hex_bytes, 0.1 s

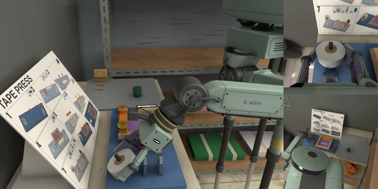R -48 403 458, -64 77 -6, -9 0 100, 74. Base. Camera 1311, 0 42 91, 100 0 0

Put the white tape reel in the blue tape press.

82F7FF7B88077B58057C6800800800
